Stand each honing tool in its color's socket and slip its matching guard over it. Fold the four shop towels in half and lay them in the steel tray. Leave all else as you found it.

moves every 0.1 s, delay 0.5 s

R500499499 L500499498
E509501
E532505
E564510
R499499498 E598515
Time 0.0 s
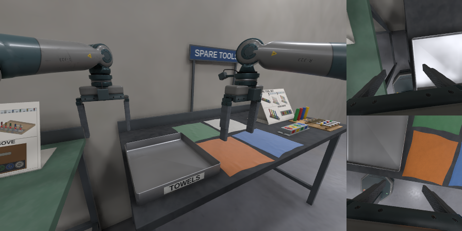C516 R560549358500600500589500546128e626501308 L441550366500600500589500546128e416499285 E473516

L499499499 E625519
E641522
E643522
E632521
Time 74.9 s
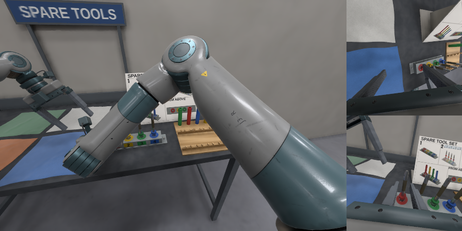C532 R434588368480535592598500522038e512514331 L397582371542590509588457519128e360525280 E489532

R507491479
R513489475
R519488475
R529489480499501500500
R538491487498501500500
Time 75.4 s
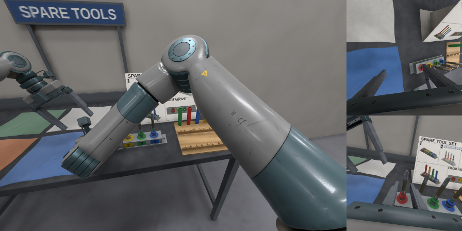C532 R434588367480535592598500522038e512514330 L397582371542590509588457519128e360525280 E489532

R548494496497500499500
R555495504496500499500
R560497509496500499500
R562498512496501499500
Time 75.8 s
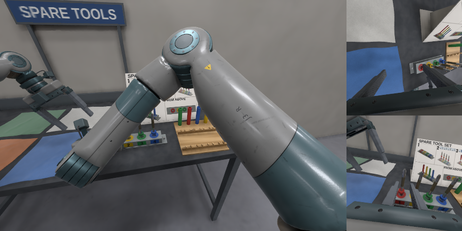C532 R440584359480535591598500522038e513509329 L397582371542590509588457519128e360525280 E489532

R563498512496501499500
R563498512495501499500
R563498513495501499500
R563498514495501499500
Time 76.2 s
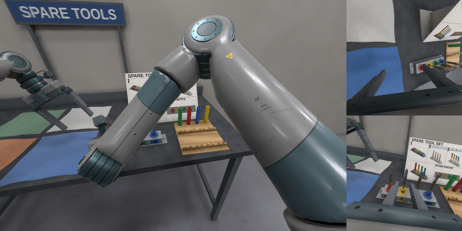C532 R453583358480538590598500522038e523506332 L397582371542590509588457519128e360525280 E489532

R561498517496501499500e573496500
R560498520497501499500e574498497
R558499524497501499500e573501493
R557499527497501499500e574505490
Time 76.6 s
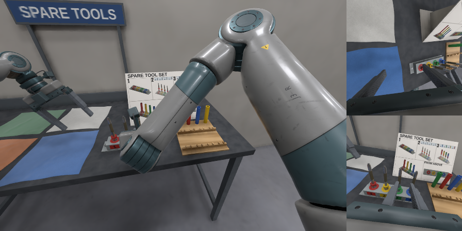C532 R474582363480543588598500522038e543502336 L397582371542590509588457519128e359525280 E489532

R555499530497502500500e577517491
R555499532498502500500e580529491
R554498534498502500500e580539490
R555499534498502500500e574537485
